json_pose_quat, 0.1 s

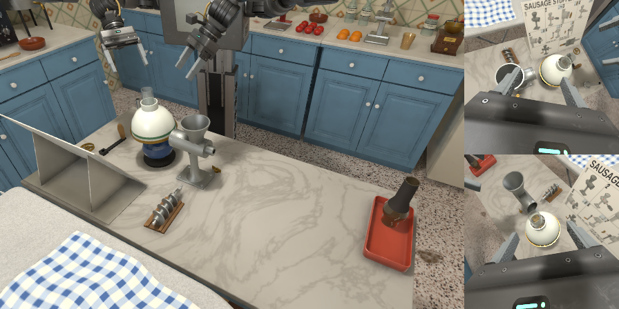R 517 -129 366, 45 48 -75, 73 -68 0, 96. L 549 77 386, 43 -50 -75, -76 -65 0, 80. Camera 1358 401 778, -74 -16 -65, -22 98 1
{"right": {"position": [0.517, -0.129, 0.366], "rotation": [0.140, -0.858, -0.374, -0.324], "gripper": 0.096}, "left": {"position": [0.549, 0.077, 0.386], "rotation": [0.148, 0.850, -0.390, 0.322], "gripper": 0.080}}

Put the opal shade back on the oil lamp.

{"right": {"position": [0.512, -0.159, 0.407], "rotation": [0.139, -0.858, -0.375, -0.322]}}
